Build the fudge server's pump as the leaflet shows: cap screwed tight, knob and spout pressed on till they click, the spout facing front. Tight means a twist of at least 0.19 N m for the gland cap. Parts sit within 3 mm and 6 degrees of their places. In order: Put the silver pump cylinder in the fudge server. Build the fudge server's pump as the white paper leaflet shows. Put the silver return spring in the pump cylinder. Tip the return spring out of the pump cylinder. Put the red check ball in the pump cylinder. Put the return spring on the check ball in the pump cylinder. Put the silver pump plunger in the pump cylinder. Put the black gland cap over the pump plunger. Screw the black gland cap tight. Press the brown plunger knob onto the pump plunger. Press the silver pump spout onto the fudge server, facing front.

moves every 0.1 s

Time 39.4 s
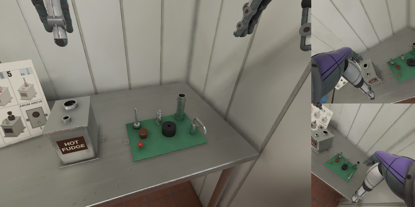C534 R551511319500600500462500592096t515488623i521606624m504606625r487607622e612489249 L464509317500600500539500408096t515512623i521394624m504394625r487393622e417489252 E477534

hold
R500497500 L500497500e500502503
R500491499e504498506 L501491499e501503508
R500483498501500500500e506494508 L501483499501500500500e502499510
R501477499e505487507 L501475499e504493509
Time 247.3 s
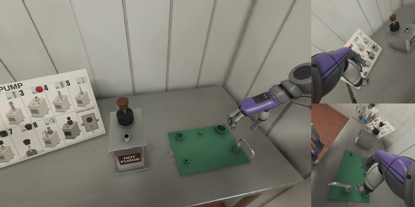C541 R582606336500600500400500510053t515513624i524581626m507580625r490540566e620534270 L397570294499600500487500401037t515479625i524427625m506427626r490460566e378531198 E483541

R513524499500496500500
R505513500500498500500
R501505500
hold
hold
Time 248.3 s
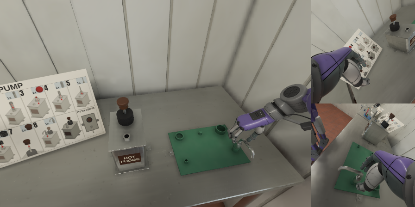C541 R586624335500600499400500506042t515518624i524575626m507575625r490540566e617537277 L397570294499600500487500401037t515479625i524427625m506427626r490460566e378531198 E483541

R501522500i500494500
R500513500t500504500i500494500m500496500
Rt500504500i500494500m500496500
Rt500504500i500494500m500496500
Rt500504500i500494500m500496500
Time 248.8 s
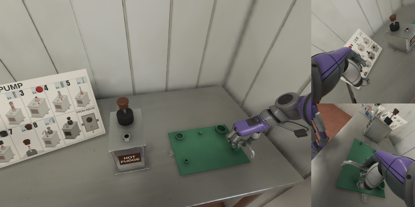C541 R586630335500600500400501506028t515524624i524566626m507568625r490540566e615539279 L397570294499600500487500401037t515479625i524427625m506427626r490460566e378531198 E483541

Rt500504500i500494500m500496500
Rt500504500i500494500m500496500
Rt500504500i500494499m500496500
Rt500504500i500498499m500495500
Rt499500500m500495500
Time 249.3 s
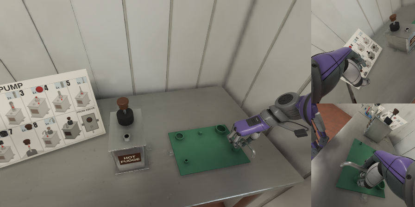C541 R586630335500600500400501506018t515528625i524559626m507562625r490540566e615539279 L397570294499600500487500401037t515479625i524427625m506427626r490460566e378531198 E483541

Rm500495500
Rt500505499i499497499m500499499
Rt501514497i499494499m499496498r500501498
Rt502518495i499492498m499495497r500500497
Rt502516495m499494497
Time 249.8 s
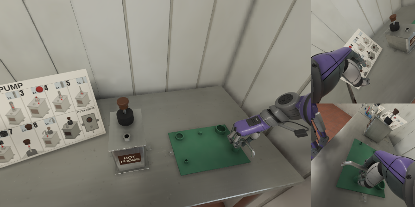C541 R586630335501600500400501506015t515531624i524559626m506561625r490541564e615539279 L397570294499600500487500401037t515479625i524427625m506427626r490460566e378531198 E483541

R500499500t502516496i498490497m500492497r500500497
R500490500t502515496r500500497
R499480500t502516495
R495470500i498490496m499492496r500501497
R489465499t502518494i498489496m499491496
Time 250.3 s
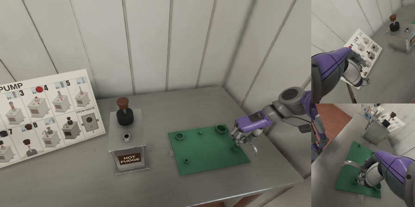C541 R585623335501600500400501506014t515531624i524559626m506561625r490540560e617537276 L397570294499600500487500401037t515479625i524427625m506427626r490460566e378531198 E483541

R476463498t502520493i497488495r500501497
R462465496t502521493m500490496
R453469495r500501498
R450473495
R448476495
